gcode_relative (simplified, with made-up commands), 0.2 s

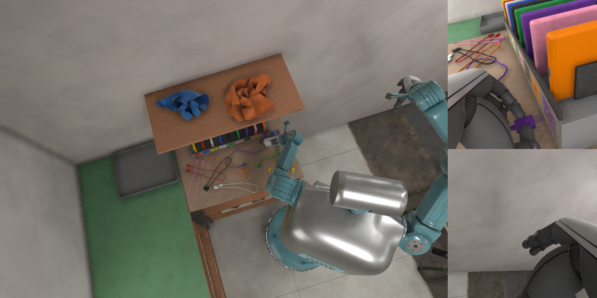R 473 -23 654, 0 0 -100, 100 0 0, 96, tips 15 -12 123, 21 106 124, 4 106 125. L 388 425 23, 34 38 -86, 71 -70 -3, 4, tips 19 -33 106, 18 -60 108, 7 -45 63. Base. Camera -225 274 1653, 27 21 -94, 39 -92 -9

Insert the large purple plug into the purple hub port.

T2 G91 G1 X1.4 Y1.2 Z-0.4 A0.0 B0.0 C0.0 S0.0
T2 M100 (thumb) 0.1 2.0 0.9
T2 M100 (index) -0.9 -2.0 1.0
